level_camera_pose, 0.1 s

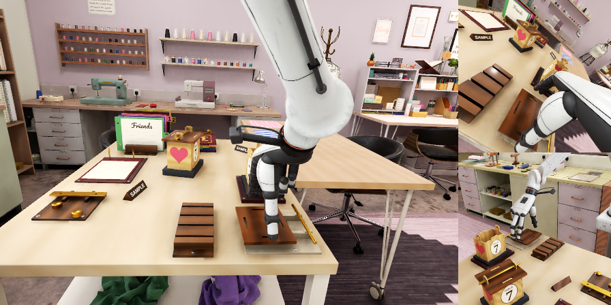R 93 292 509, 0 100 2, -10 -2 99, 136, tips 22 -16 175, 33 147 177, 9 149 178, -14 57 94, -30 55 84. Base. Camera 1194, 2 31 95, 100 -5 0
R523573377500600502490498599136t500500500i500500500m500500500r500500500l500500500 B500500500

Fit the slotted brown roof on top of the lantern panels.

R523574377500600502490498599136t500500501i500501499
